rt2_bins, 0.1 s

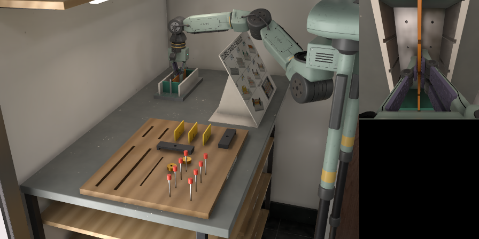R 855 -143 48, 1 0 -100, 98 20 1, 3. Base. Camera -126 1394 690, 49 -76 -42, -85 -53 -3

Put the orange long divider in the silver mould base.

0 128 128 127 128 128 128 254 128 128 128
